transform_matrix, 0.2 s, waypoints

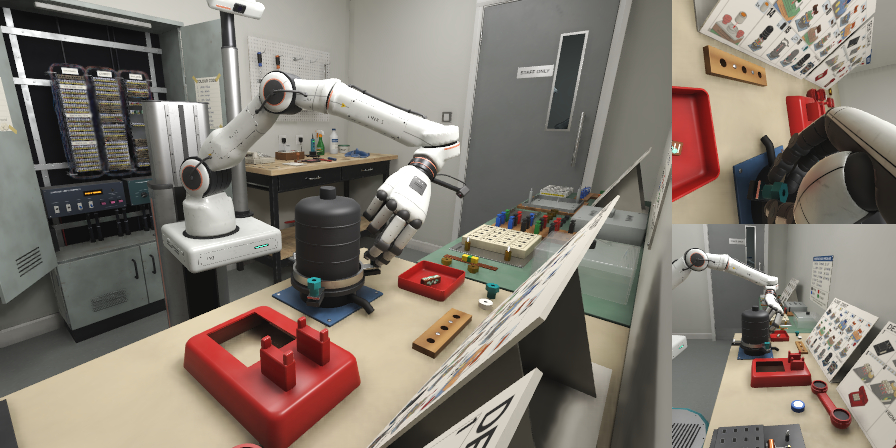R 635 153 89, -43 -38 -82, 67 -74 -1, 18, tips 21 47 176, 34 87 178, 8 87 178, -14 58 82, -31 59 74. Base. Camera 1123 -361 361, -74 61 -29, 63 77 1
matrix: 0.609 0.668 -0.428 0.635 0.552 -0.744 -0.376 0.153 -0.570 -0.008 -0.822 0.089; gripper: 0.018; thumb: 0.021 0.047 0.176; index: 0.034 0.087 0.178; middle: 0.008 0.087 0.178; ring: -0.014 0.058 0.082; little: -0.031 0.059 0.074
base: 0.000 0.000 0.000

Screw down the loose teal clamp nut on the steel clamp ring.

matrix: 0.638 0.615 -0.462 0.636 0.504 -0.788 -0.353 0.153 -0.582 -0.008 -0.813 0.090; gripper: 0.016; index: 0.034 0.087 0.177; ring: -0.014 0.058 0.083; little: -0.030 0.059 0.074
